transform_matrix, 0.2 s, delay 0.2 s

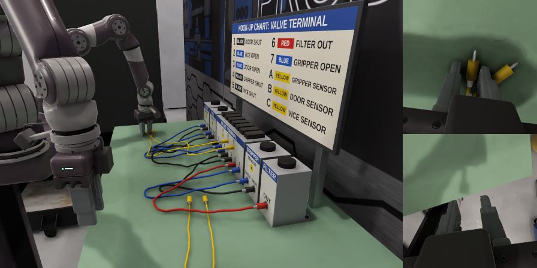R 249 -430 167, 0 0 -100, -18 -98 0, 30. L 370 372 15, -7 18 -98, 92 38 1, 25. Base. Camera 345 -841 448, 23 91 -35, 97 -25 -1
right matrix: 0.983 -0.181 0.002 0.249 -0.181 -0.983 -0.003 -0.430 0.003 0.003 -1.000 0.167; gripper: 0.030
left matrix: -0.379 0.923 -0.067 0.370 0.905 0.385 0.182 0.372 0.193 0.008 -0.981 0.015; gripper: 0.025
base: 0.000 0.000 0.000

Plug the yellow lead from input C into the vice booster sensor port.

right matrix: 0.983 -0.181 0.001 0.250 -0.181 -0.983 -0.002 -0.431 0.001 0.002 -1.000 0.167
left matrix: -0.384 0.921 -0.062 0.372 0.904 0.389 0.177 0.371 0.187 0.012 -0.982 0.014; gripper: 0.000
